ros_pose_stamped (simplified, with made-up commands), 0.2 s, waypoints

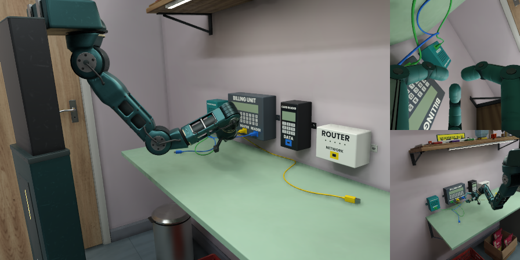R 557 -79 141, 39 91 -12, -37 27 89, 22, tips 0 -19 137, 17 10 136, -16 9 136. Base. Camera -344 -996 420, 64 74 -22, 75 -66 -6
pose: {position: {x: 0.5574, y: -0.0789, z: 0.1414}, orientation: {x: -0.022, y: 0.748, z: 0.602, w: 0.278}}
gripper: {position: 0.0216}
thumb: {thumb_x: 0.0000, thumb_y: -0.0195, thumb_z: 0.1368}
index: {index_x: 0.0166, index_y: 0.0096, index_z: 0.1364}
middle: {middle_x: -0.0161, middle_y: 0.0093, middle_z: 0.1365}
base: {forward: 0.0000, left: 0.0000, turn_left: 0.000}

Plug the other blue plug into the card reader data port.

pose: {position: {x: 0.5445, y: -0.0367, z: 0.1280}, orientation: {x: -0.173, y: 0.765, z: 0.568, w: 0.251}}
gripper: {position: 0.0210}
thumb: {thumb_x: 0.0000, thumb_y: -0.0202, thumb_z: 0.1368}
index: {index_x: 0.0170, index_y: 0.0101, index_z: 0.1364}
middle: {middle_x: -0.0164, middle_y: 0.0093, middle_z: 0.1366}
